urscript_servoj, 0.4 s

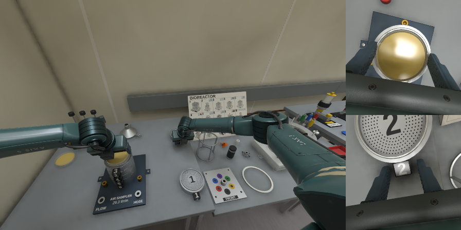R joints 73 38 -99 75 -120 55 62, 600 -253 18, 38 -7 -92, -19 -98 -1, 45. L joints 97 28 -108 104 -113 65 75, 511 65 157, 41 -8 -91, -17 -99 1, 85. Torso joints 484. Base. Camera 113 -30 571, 78 -28 -56, -34 -94 0
servoj([1.2812, 0.6592, -1.7265, 1.3170, -2.0927, 0.9659, 1.0757]) # right
rq_move(150) # right
servoj([1.6913, 0.4813, -1.8891, 1.8204, -1.9644, 1.1351, 1.3058]) # left
rq_move(57) # left
set_torso([0.484])
set_base([0.000, 0.000, 0.0000])

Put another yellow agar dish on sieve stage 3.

servoj([1.2812, 0.6603, -1.7263, 1.3174, -2.0915, 0.9637, 1.0694]) # right
rq_move(220) # right
rq_move(32) # left
set_base([0.000, 0.000, 0.0001])
